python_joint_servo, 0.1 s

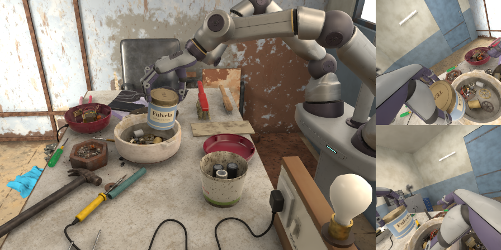R joints 9 38 103 -63 -41 80, 684 -176 213, 27 84 -46, 95 -16 27, 106, tips 16 -12 136, 28 115 137, 6 116 138, -18 116 134. L joints -26 51 60 -44 39 40, 725 24 250, 13 -6 -99, -98 10 -14, 81, tips 16 -6 138, 27 -102 139, 6 -104 138, -16 -101 134. Camera 882 884 628, -22 -85 -48, -97 25 0
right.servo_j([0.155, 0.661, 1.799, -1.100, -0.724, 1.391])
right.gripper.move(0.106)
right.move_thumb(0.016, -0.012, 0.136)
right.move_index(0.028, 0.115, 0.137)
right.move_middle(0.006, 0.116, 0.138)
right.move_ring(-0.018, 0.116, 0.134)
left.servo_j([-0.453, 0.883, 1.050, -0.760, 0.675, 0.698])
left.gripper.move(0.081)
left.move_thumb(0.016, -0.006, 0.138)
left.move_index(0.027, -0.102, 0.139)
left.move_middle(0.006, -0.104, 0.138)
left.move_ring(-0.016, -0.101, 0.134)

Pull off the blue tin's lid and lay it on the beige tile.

left.servo_j([-0.526, 0.890, 1.096, -0.900, 0.642, 0.907])
left.gripper.move(0.066)
left.move_thumb(0.020, -0.055, 0.128)
left.move_index(0.025, -0.071, 0.137)
left.move_middle(0.005, -0.087, 0.136)
left.move_ring(-0.017, -0.101, 0.134)
